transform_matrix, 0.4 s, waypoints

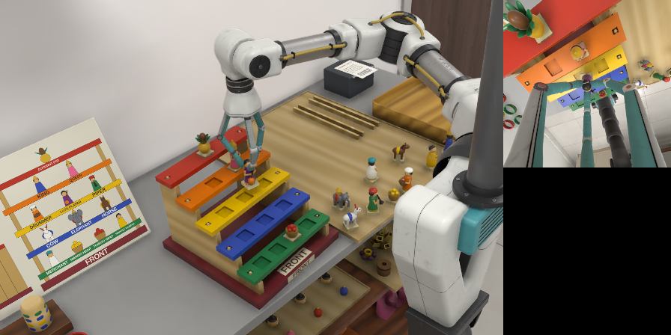R 560 -51 244, 1 1 -100, -83 -56 -1, 14, tips 0 -15 199, 12 7 199, -11 7 199. Base. Camera -304 687 1028, 62 -54 -57, -70 -71 -9
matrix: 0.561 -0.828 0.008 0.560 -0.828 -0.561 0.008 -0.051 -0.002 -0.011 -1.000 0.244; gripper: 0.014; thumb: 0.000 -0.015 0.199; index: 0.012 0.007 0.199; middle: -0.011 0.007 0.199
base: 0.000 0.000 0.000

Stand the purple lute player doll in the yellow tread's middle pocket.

matrix: 0.746 -0.666 0.018 0.565 -0.666 -0.746 0.012 -0.031 0.006 -0.021 -1.000 0.227; gripper: 0.000; thumb: 0.000 -0.010 0.197; index: 0.004 0.003 0.196; middle: -0.004 0.002 0.197
